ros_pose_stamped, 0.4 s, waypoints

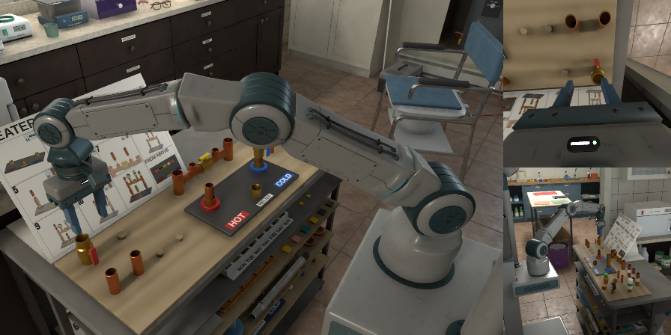R 652 324 115, -1 -1 -100, 10 100 -1, 52. Base. Camera 55 705 696, 41 -71 -58, -86 -51 2
pose: {position: {x: 0.6522, y: 0.3244, z: 0.1151}, orientation: {x: -0.049, y: -0.999, z: 0.004, w: 0.006}}
gripper: {position: 0.0524}
base: {forward: 0.0000, left: 0.0000, turn_left: 0.000}

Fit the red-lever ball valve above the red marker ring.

pose: {position: {x: 0.6602, y: 0.3474, z: 0.0988}, orientation: {x: -0.049, y: -0.999, z: 0.001, w: 0.004}}
